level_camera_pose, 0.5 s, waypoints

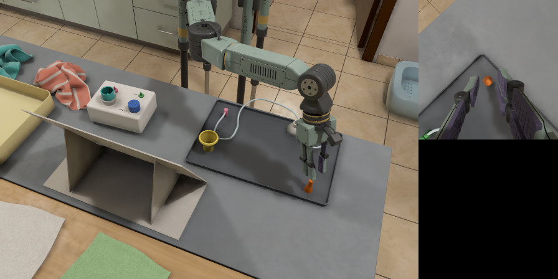R 291 834 623, 14 94 -31, -91 0 -41, 27. Camera 938, 1 76 65, 100 -2 0
R573709406514594469409500459027

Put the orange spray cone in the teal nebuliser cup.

R573715405514594469409500459027
